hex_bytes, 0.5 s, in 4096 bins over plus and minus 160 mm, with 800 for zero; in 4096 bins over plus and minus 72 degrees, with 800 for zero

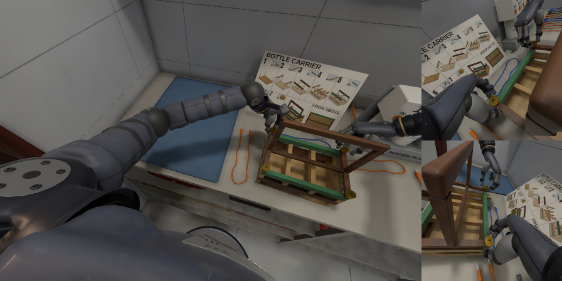R 502 507 318, -19 96 -20, -73 0 69, 30, tips 15 24 124, 23 69 126, 7 69 125, -10 40 66, -21 39 59. L 250 507 409, 17 96 -21, -79 0 -61, 30, tips 15 -24 124, 23 -69 125, 6 -70 126, -10 -40 66, -21 -39 59. Base. Head 25 55. Camera 642, 0 82 57, 100 0 0

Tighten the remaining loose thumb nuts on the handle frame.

7F380580F8067F6810CA47FE8428008017A77F38007CC80180080080080080080080B8007FD7F380B80BC8E7FE7D080080084180080084E800800800800800800800800800800800800
